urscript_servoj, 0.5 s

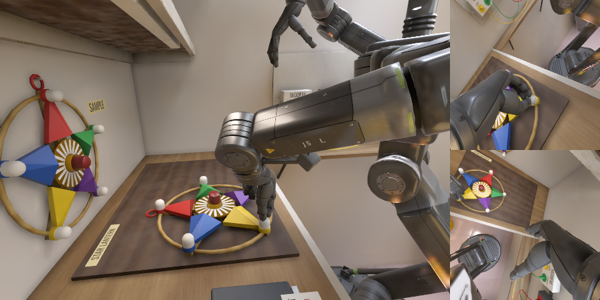R joints 125 -10 -70 76 -72 104 -119, 269 154 1272, -33 -24 -91, 78 48 -40, 96, tips 15 -12 123, 21 106 124, 4 106 125, -13 107 122, -28 104 102. L joints 84 127 -104 114 126 -69 -94, 133 480 922, 0 -1 -100, -40 92 -1, 0, tips 15 -39 123, 23 -54 125, 6 -55 124, -10 -41 62, -21 -40 56. Torso joints 322. Base. Camera -117 823 1211, 69 -65 -31, -69 -72 -4
servoj([2.1816, -0.1712, -1.2240, 1.3264, -1.2593, 1.8129, -2.0833]) # right
rq_move(0) # right
set_thumb([0.015, -0.012, 0.123]) # right
set_index([0.021, 0.106, 0.124]) # right
set_middle([0.004, 0.106, 0.125]) # right
set_ring([-0.013, 0.107, 0.122]) # right
set_little([-0.028, 0.104, 0.102]) # right
servoj([1.4746, 2.2203, -1.8169, 1.9852, 2.1907, -1.1965, -1.6423]) # left
rq_move(254) # left
set_thumb([0.015, -0.039, 0.123]) # left
set_index([0.023, -0.054, 0.125]) # left
set_middle([0.006, -0.055, 0.124]) # left
set_ring([-0.010, -0.041, 0.062]) # left
set_little([-0.021, -0.040, 0.056]) # left
set_torso([0.322])
set_base([0.000, 0.000, 0.0000])

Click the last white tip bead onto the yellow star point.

servoj([2.1812, -0.1696, -1.2235, 1.3289, -1.2589, 1.8128, -2.0822]) # right
servoj([1.4532, 2.2568, -1.6852, 1.9973, 2.2304, -1.2846, -1.5848]) # left
rq_move(150) # left
set_thumb([0.015, -0.019, 0.125]) # left
set_index([0.023, -0.074, 0.125]) # left
set_middle([0.006, -0.074, 0.126]) # left
set_ring([-0.010, -0.041, 0.065]) # left
set_little([-0.021, -0.039, 0.059]) # left
set_base([0.000, 0.000, 0.0003])
